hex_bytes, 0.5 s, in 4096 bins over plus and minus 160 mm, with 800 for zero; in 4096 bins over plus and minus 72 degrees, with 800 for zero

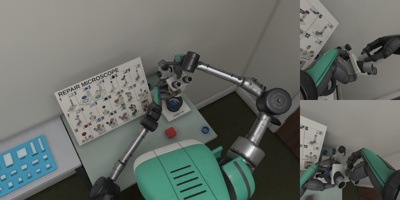R 141 948 752, 0 100 -1, -5 1 100, 20, tips 15 29 124, 24 64 125, 6 65 124, -9 40 59, -21 40 53. L 129 1016 733, 86 0 51, 51 0 -86, 52, tips 16 -13 124, 23 -80 125, 6 -81 126, -10 -43 56, -22 -42 51. Base. Camera 1229, 2 84 54, 100 -2 0

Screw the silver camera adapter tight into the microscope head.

7FD7FB7FE7FE800A75BC57F071483E8238A48288028818258017FF8167FC8018118008008008008008009B8800800800800800800800800800800800800800800800800800800
